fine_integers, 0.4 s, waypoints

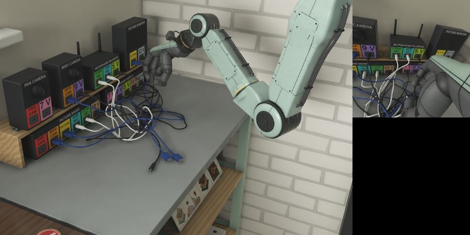R 586 -122 162, 20 32 -93, 86 -50 1, 17, tips 22 31 129, 23 81 131, 8 53 89, -14 49 80. Base. Camera -47 1004 707, 39 -80 -46, -90 -45 2
58624,-12244,16192,-25290,-14573,-4986,1675,2202,3111,12869,2292,8125,13072,815,5267,8909,-1353,4869,7967,0,0,0

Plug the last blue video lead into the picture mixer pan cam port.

54162,-7761,14192,-20149,-20598,-3487,1691,2205,3093,12871,2293,8129,13068,813,5233,8889,-1354,4881,7810,7,1,1
